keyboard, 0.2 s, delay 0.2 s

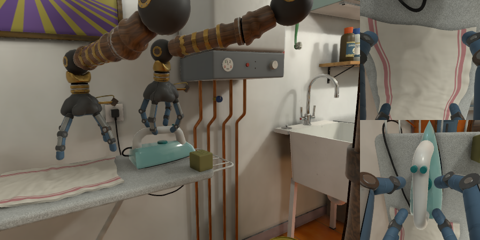R -82 156 875, -8 98 19, -32 15 -93, 79, tips 0 -50 179, 49 0 179, 0 49 179, -49 0 179. L -335 195 766, 0 100 0, 95 0 -33, 195, tips 0 110 179, 110 0 179, 0 -110 179, -110 0 179. Camera 1181, -1 15 99, 100 4 0

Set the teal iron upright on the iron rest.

R> a1 f12 w2
